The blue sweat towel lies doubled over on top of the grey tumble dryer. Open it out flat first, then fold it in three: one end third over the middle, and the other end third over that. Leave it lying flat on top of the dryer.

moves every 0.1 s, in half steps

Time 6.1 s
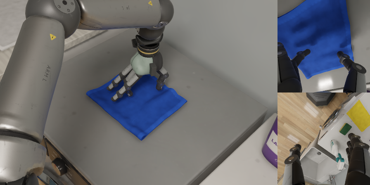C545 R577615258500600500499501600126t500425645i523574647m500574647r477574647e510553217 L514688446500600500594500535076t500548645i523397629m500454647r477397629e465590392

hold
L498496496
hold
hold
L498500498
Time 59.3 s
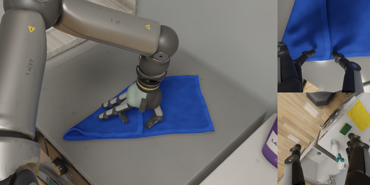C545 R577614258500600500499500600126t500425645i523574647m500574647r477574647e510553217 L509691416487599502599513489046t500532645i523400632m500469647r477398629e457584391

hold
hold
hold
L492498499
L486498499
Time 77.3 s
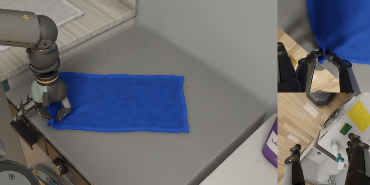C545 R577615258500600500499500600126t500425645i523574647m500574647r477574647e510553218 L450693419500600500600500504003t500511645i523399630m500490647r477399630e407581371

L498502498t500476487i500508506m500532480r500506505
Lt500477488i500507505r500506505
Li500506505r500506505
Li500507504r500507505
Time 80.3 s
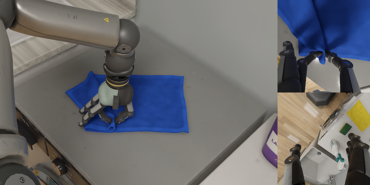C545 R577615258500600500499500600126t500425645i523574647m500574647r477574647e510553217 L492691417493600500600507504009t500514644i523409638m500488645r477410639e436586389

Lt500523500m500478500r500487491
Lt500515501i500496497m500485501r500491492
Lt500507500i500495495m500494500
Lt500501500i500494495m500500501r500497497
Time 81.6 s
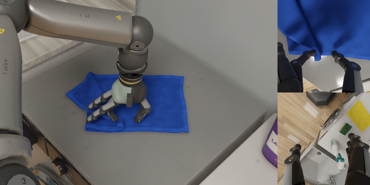C545 R577615258500600499499501600126t500425645i523574647m500574647r477574647e510553217 L503688418496600499600504505043t500531645i523397629m500471647r477397629e441588391

L497440520502492498500e509454483
L456434531502488498500e484446473
L428454539500488498500
L415476544500490500500
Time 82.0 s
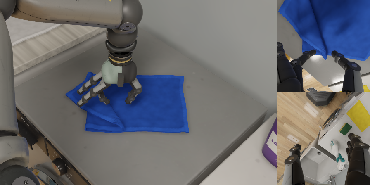C545 R577614257500600500499500600126t500425645i523574647m500574647r477574647e510553217 L492677426497600500599503513043t500531645i523397629m500471647r477397629e439579386

L413484548500490500500
L415486548500490500500
L415484546500490500500
L418484539500492500500
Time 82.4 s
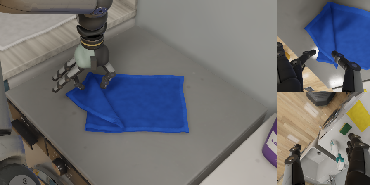C545 R577615258500600499499501600126t500425645i523574647m500574647r477574647e510553217 L476675435497600499598503520043t500531645i523397629m500471647r477397629e432575382

L432486532502492500500
L448490525
L463492518500496502500
L479494509
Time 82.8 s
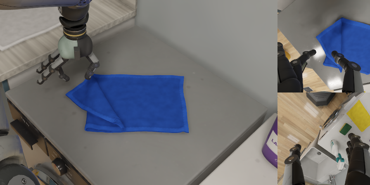C545 R577614258500600500499500600126t500425645i523574647m500574647r477574647e510553217 L464673442497600499597504524043t500531645i523397629m500471647r477397629e430574380

L490498503
hold
hold
L494512500500506498500
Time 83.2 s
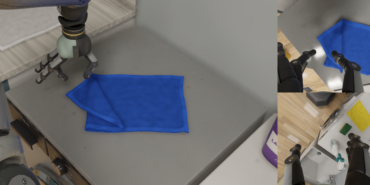C545 R577615258500600500499500600126t500425645i523574647m500574647r477574647e510553217 L463673442496600499597504524043t500531645i523397629m500471647r477397629e430574381

L492528505502514496500
L489544509502520496500
L487554511502522496500e497532518
L488556507500518496500e497534518
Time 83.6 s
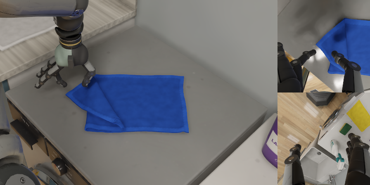C545 R577614258500600500499500600126t500425645i523574647m500574647r477574647e510553217 L461684445500600500600500509043t500531645i523397629m500471647r477397629e429578383

L494550504500512498500e501530516
L496538500
L498526498
L500512498502500500500
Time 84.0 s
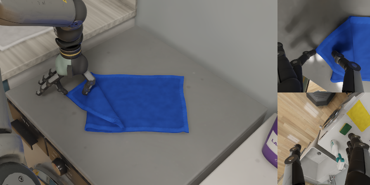C545 R577615258500600500499500600126t500425645i523574647m500574647r477574647e511553217 L461692445500600500600500505043t500531645i523397629m500471647r477397629e429583385

hold
hold
hold
L498500496
hold
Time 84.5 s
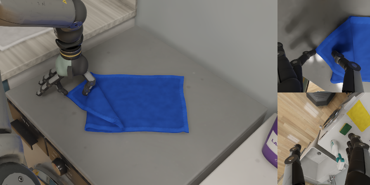C545 R577615258500600500499500600126t500425645i523574647m500574647r477574647e511553217 L461692445500600500600500505043t500531645i523397629m500471647r477397629e429583385

L498502498
hold
L498502498
L498502498
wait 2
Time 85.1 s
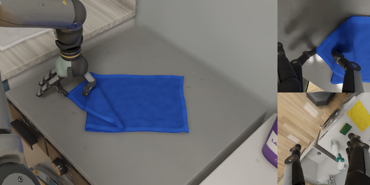C545 R577615258500600500499500600126t500425645i523574647m500574647r477574647e511553217 L461693445500600500600500506042t500531645i523397629m500471646r477397629e429584385

hold
L498502498t500497500m500503500
Lt500495500m500505500
hold
Lt500495500m500505500
Lt500495500m500504500
Lt500495500m500504500
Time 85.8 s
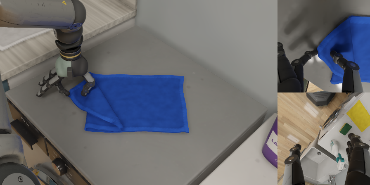C545 R577615258500600500499500600126t500425645i523574647m500574647r477574647e511553217 L461693445500600500600500506031t500526645i523397629m500477646r477397629e429584385

Lm500504500
Lt500496500m500504500
Lt500496500m500504500
Lt500496500m500504500
Lt500496500m500504500
Lt500496500m500504500
Lt500496500m500504500
Lt500496500m500504500
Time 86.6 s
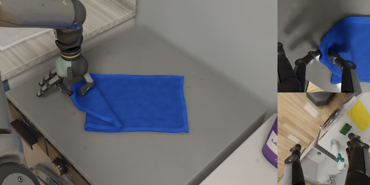C545 R577615258500600500499500600126t500425645i523574647m500574647r477574647e511553217 L461693445500600500600500506017t500519644i523397629m500485646r477397629e429584385

Lt500496500m500504500
Lt500496500m500504500
Lm500504500
L498504498t500496501m500504501
L498502498m500504500
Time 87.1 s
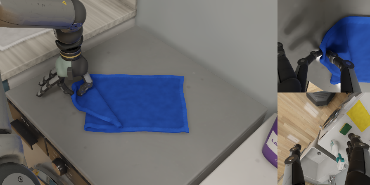C545 R577615258500600500499500600126t500425645i523574647m500574647r477574647e510553217 L461693445500600500600500506006t500514645i523397629m500491647r477397629e429584385

Lt500496500m500505500
Lt500495500m500506500
Lt500499500
Lt500498499i500501501m500503498
Lt500489495i500503503m500516492r500502502
L498502498t500481491i500506505m500526485r500504504
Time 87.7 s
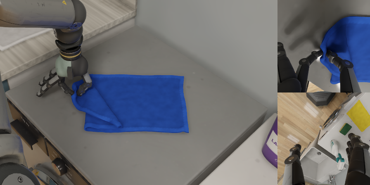C545 R577615258500600500499500600126t500425645i523574647m500574647r477574647e510553217 L461693445500600500600500506003t500513645i523398630m500493647r477398629e429584385

Lt500477489i500506505m500533480r500506505
Li500506505r500506505
Li500506505r500506505
Li500506505r500506505
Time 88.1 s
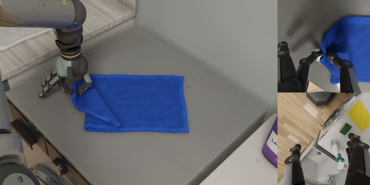C545 R577615258500600500499500600126t500425645i523574647m500574647r477574647e510553217 L461693445500600500600500506002t500513645i523405636m500493647r477404635e429584385

Li500507505r500507505
Lr500507505
L502494498500498500500
L510480499500494502500i500503502r500505503
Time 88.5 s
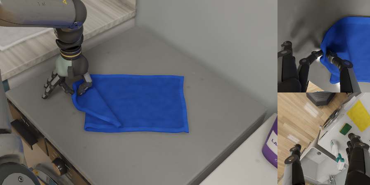C545 R577615258500600500499500600126t500425645i523574647m500574647r477574647e510553217 L461692445500600500600500507002t500512645i523411640m500493647r477411640e429584385

L520466505498490504500i500503502r500503502
L533456510498486504500
L545456519500480506500r500502501
L560466528500474506500r500501500
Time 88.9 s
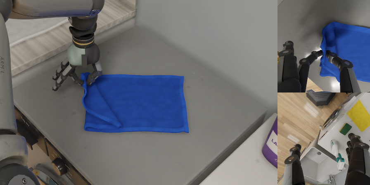C545 R577614258500600500499500600126t500425645i523574647m500574647r477574647e511553217 L470683449496600500598504520001t500512645i523414642m500493647r477415642e436582387

L566480534498470506500
L569494538498470504500r500502501
L558504534500474502500r500504502
L540508525500480500500e563552518
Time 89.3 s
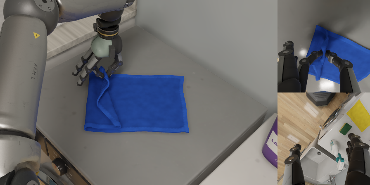C545 R578615258500600499499501600126t500425645i523574647m500574647r477574647e510553217 L484683457493600497592507539001t500512645i523414642m500493647r477417643e455590393

L527506518500486498500e553546513
L523506515502486498500r500503501e551530507
L523506517502486500500
L527512518502488500500r500502501
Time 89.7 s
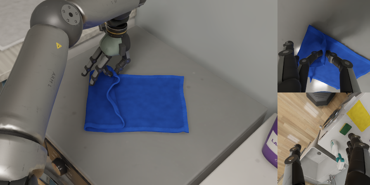C545 R577614258500600500499500600126t500425645i523574647m500574647r477574647e510553217 L490685462494600497587507549001t500512645i523414642m500493647r477421645e466597394

L529520520502486500500r500502501
L523522517502488500500
L515520511500492500500
L506512506500494498500
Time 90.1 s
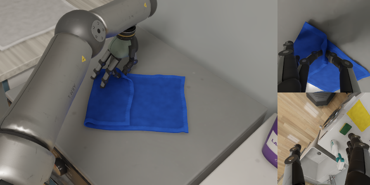C545 R577615258500600499499501600126t500425645i523574647m500574647r477574647e510553217 L495690465494600496583508555001t500512645i523414642m500493647r477422645e476602394

hold
L498498496
hold
hold
hold
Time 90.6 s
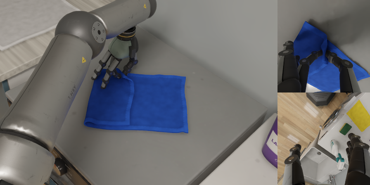C545 R577614258500600500499500600126t500425645i523574647m500574647r477574647e510553217 L496690466495600496583507556001t500512645i523414642m500493647r477422645e477603394

hold
L496496494
hold
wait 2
Lt500482491i500498499m500528483r500498499
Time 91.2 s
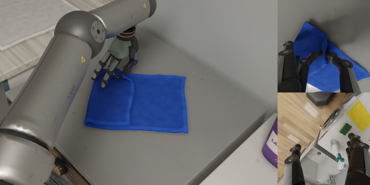C545 R577614258500600500499500600126t500425645i523574647m500574647r477574647e510553217 L496690465495600496583507556001t500512645i523414642m500493647r477422645e476603394

Lt500496496i500493495m500509493r500488494
Lt500513500i500486489m500486499r500482489
Lt500518500m500478500r500484490
Lt500521501i500488491m500476501r500488491
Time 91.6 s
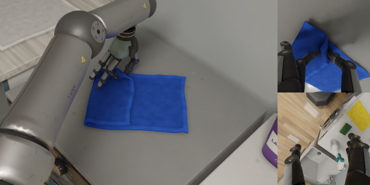C545 R577615258500600500499501600126t500425645i523574647m500574647r477574647e510553217 L496690465495600496583507556025t500522645i523406636m500480646r477406636e476603394

Lt500513501m500485501r500490492
Lt500506500i500493494m500494500
Lt500501500
Lm500501500
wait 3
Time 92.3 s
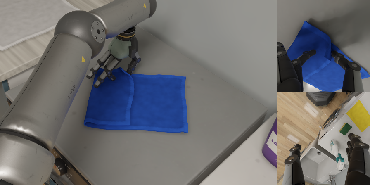C545 R577615258500600500499500600126t500425645i523574647m500574647r477574647e510553217 L496690465495600496582507556043t500531645i523397629m500471647r477398629e476603394

L504496498504502502500
L514496505508508503500
L525494514512512503500
L533492520516516505500
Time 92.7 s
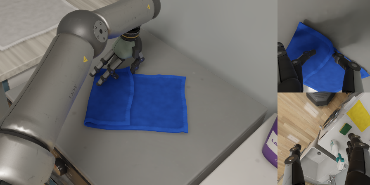C545 R577614258500600500499500600126t500425645i523574647m500574647r477574647e510553217 L499690468493600502585506552042t500531645i523397629m500471647r477398629e478602393

L537480518514520503500
L528462506506526500500
L519446491498530494500
L514440475491532493500
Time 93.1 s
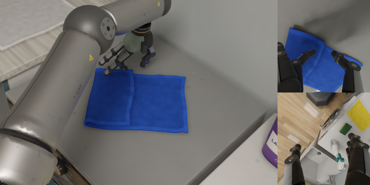C545 R577615258500600499499501600126t500425645i523574647m500574647r477574647e510553217 L506685470493599508592504538042t500531645i523397629m500471647r477398629e481597391

L517440459490532493500
L528448440492532495500
L534458436494530496500
L530466442494524498500
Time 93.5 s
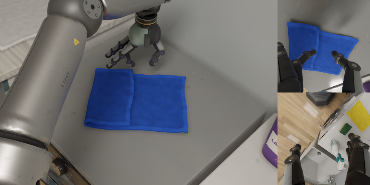C545 R577614258500600500499500600126t500425645i523574647m500574647r477574647e510553217 L512672459499600503599500511042t500531645i523397629m500471647r477398629e475585389

L523474454496518498500
L516480467496514498500
L507486480498508500500
hold
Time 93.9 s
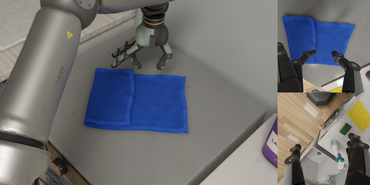C545 R577615258500600499499501600126t500425645i523574647m500574647r477574647e510553217 L516668452500600501600500500042t500531645i523397629m500471647r477398629e474580387

hold
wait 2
L498498496
L500498496
hold
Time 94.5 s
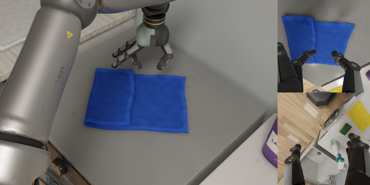C545 R577614258500600500499500600126t500425645i523574647m500574647r477574647e510553217 L517668452500600500600500500042t500531645i523397629m500471647r477398629e474580387

L498498498
hold
hold
L505504484
L516510469
